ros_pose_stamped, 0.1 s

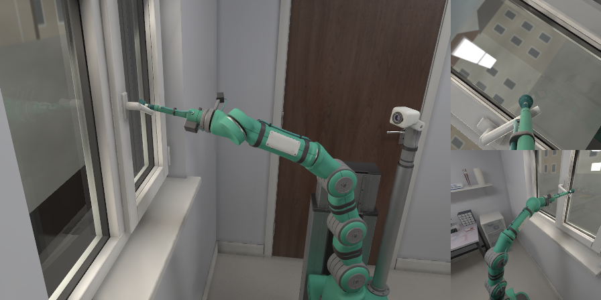R 157 -708 1445, -13 -98 13, -71 0 -71, 40. Camera 1185 -313 1754, -91 -12 -39, -13 99 1
pose: {position: {x: 0.1569, y: -0.7083, z: 1.4449}, orientation: {x: 0.208, y: -0.624, z: 0.677, w: 0.330}}
gripper: {position: 0.0400}

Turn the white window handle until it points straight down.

pose: {position: {x: 0.1805, y: -0.7176, z: 1.4064}, orientation: {x: 0.222, y: -0.632, z: 0.670, w: 0.321}}
